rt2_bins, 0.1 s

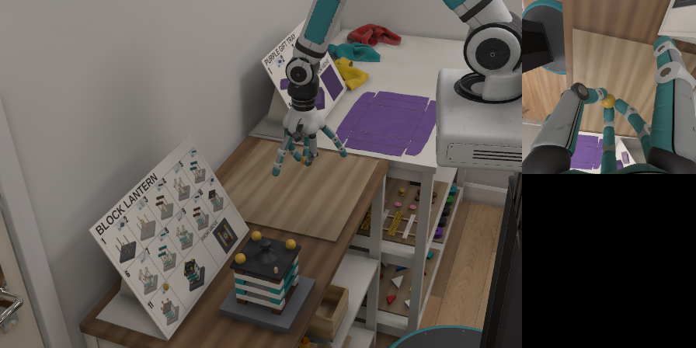R 480 -60 181, 0 -1 -100, 58 -82 1, 18, tips 0 -18 146, 95 -31 142, 10 13 146, -10 14 146, -96 -31 141. Base. Camera 230 1394 1074, 21 -82 -54, -98 -22 -5

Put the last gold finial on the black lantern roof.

0 128 147 130 128 128 128 249 128 128 128 128 128 128 128 128 128 128 128 128 128 128 128 128 128 128
